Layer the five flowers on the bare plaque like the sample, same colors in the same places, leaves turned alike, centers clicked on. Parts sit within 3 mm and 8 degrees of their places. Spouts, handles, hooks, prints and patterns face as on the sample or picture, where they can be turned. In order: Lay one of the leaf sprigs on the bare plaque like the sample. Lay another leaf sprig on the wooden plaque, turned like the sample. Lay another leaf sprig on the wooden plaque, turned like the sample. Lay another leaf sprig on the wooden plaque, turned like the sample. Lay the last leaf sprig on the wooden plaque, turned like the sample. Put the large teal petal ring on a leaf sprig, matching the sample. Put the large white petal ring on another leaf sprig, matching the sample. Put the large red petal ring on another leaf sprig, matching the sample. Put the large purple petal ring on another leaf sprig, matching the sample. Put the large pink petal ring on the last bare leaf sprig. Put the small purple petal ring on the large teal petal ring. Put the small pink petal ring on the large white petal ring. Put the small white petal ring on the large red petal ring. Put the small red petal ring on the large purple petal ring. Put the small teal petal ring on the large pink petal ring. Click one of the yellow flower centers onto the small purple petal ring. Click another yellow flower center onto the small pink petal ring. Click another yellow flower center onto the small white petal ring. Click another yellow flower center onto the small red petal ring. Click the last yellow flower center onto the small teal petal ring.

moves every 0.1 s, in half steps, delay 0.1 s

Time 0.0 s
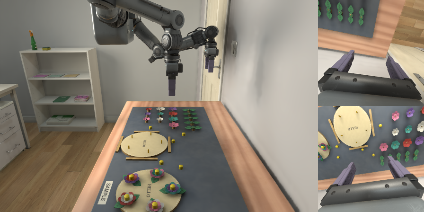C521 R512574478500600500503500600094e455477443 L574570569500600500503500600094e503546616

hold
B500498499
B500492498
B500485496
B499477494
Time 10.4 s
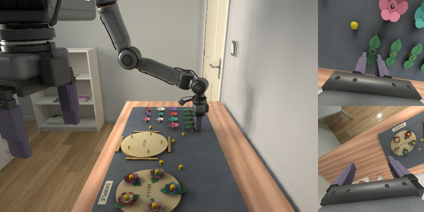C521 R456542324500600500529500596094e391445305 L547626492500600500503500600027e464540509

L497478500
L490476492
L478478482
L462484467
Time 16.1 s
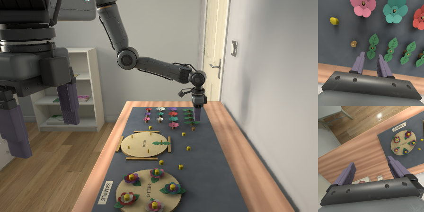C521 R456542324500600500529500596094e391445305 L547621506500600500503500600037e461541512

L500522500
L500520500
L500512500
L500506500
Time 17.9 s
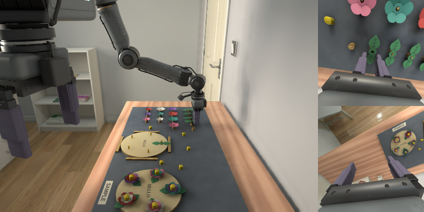C521 R456542324500600500529500596094e391445305 L547625507500600500503500600027e462540512

L487478482500508500500
L473484468500516500500
L461490454500522500500
L450494442500528500500
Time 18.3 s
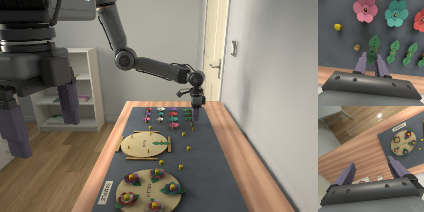C521 R456542324500600500529500596094e391445305 L544620503500600500510500600027e458542511

L445498434500534500500
L444500432500536500500
L444502432499534501500
L444502432499534501500
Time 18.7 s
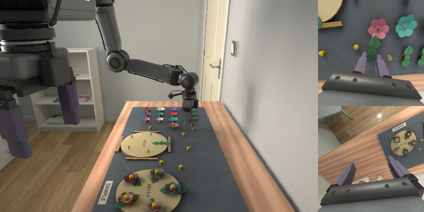C521 R456542324500600500529500596094e391445305 L533619489500600500534499594027e448544510

L443500431500534500500
L444500432500534500500
L442500433499534501500
L445500434499534501500
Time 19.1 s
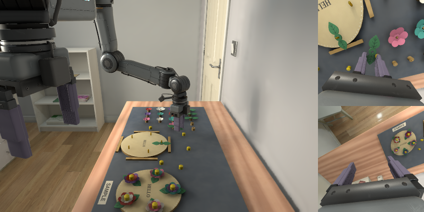C521 R456542324500600500529500596094e391445305 L520619473500600500557500582027e442544511

L444500432500534500500
L444500432500534500500
L442502433500534500500
L444502432500534500500e513498496
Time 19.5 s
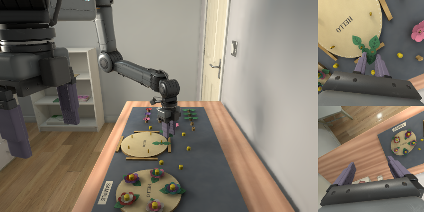C521 R456542324500600500529500596094e391445305 L508619458500600500576500565027e440544512

L447502432499534501500e517498492
L451504437499532501500e516500488
L452508444500528500500e512500486
L460510453500524500500e512500486
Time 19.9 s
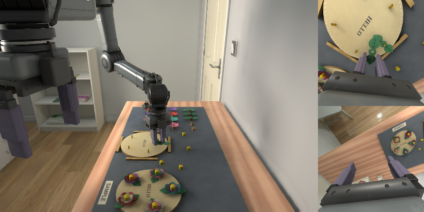C521 R456542324500600500529500596094e391445305 L496620444500600500590500543027e443544511

L468510464499518501500e512500486
L481506476499512501500e508500490
L489502485500508500500
L493502493
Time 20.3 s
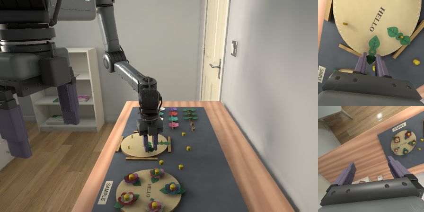C521 R456542324500600500529500596094e391445305 L489622435500600500596500529027e446544509

hold
hold
hold
L499504501
L499508501500498500500
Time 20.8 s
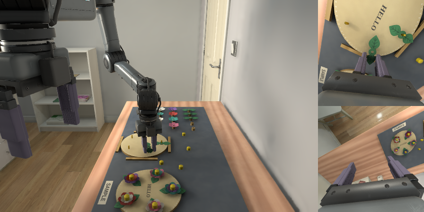C521 R456542324500600500529500596094e391445305 L488622434500600500596500528027e446544508

L500512503
L501514501
L500516500
L500514500
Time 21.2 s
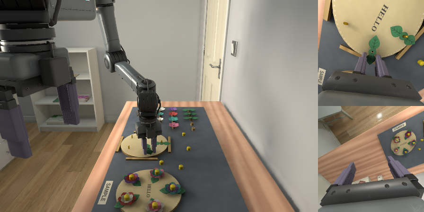C521 R456542324500600500529500596094e391445305 L488624435500600500596500529027e447544509

L500510500
L500508500500500500510
hold
hold
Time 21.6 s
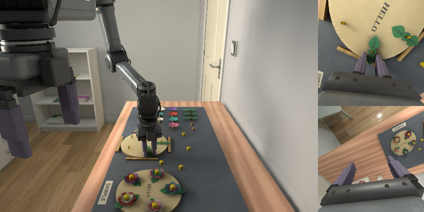C521 R456542324500600500529500596094e391445305 L488627435500600500596500529027e448544508

L500500500
hold
hold
hold
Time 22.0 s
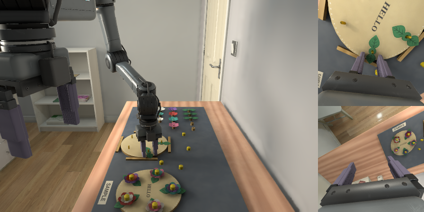C521 R456542324500600500529500596094e391445305 L488627435500600500596500529037e448544509

L500496500
L500490500
L499482499
L500476500
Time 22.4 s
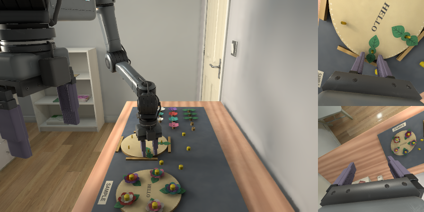C521 R456542324500600500529500596094e391445305 L488627435500600500596500529037e448544509

L505472509500496500500
L516474521500492500500
L528480540500484500500
L538486554500476500500
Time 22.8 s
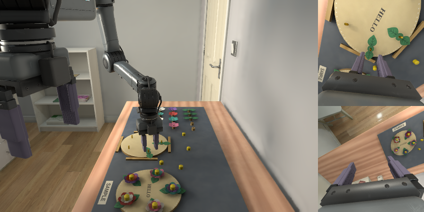C521 R456542324500600500529500596094e391445305 L489621436500600500595500531037e444544510

L548494570501472501500
L556498579500468500500
L558500582500466500500
R500500500 L558502582500466500500
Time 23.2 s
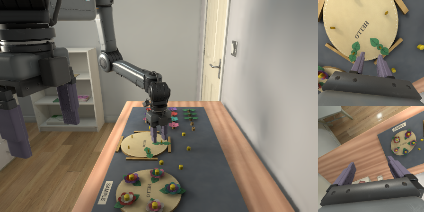C521 R456542324500600500529500596094e391445305 L499618451500600500586500551037e439544513

L557500581501466499500
L557500581501466499500
L557500581500466500500
L557500581500466500500
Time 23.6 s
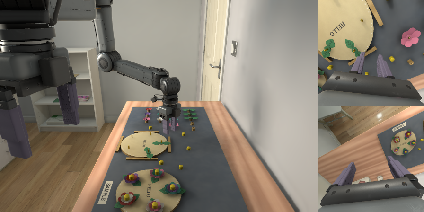C521 R456542324500600500529500596094e391445305 L512619470500600500570500571037e438544513

L558498582501466499500
L558500582501466499500
L557500581500466500500
L560500581500466500500
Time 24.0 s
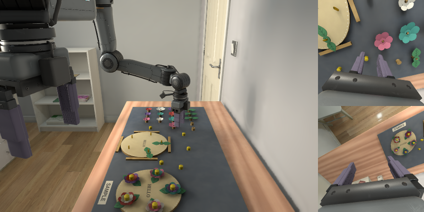C521 R456542324500600500529500596094e391445305 L524619488500600500549500587037e442544512

L560500581501466499500
L557500581503466500500
L551504578501468501500
L549506569500472500500
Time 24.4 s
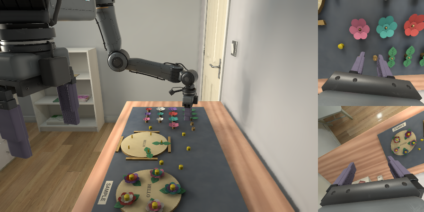C521 R456542324500600500529500596094e391445305 L537619506499600500525500597037e451543513

L540506556501478499500
L530504545501482499500
L520504528501488499500
L512504516500492500500
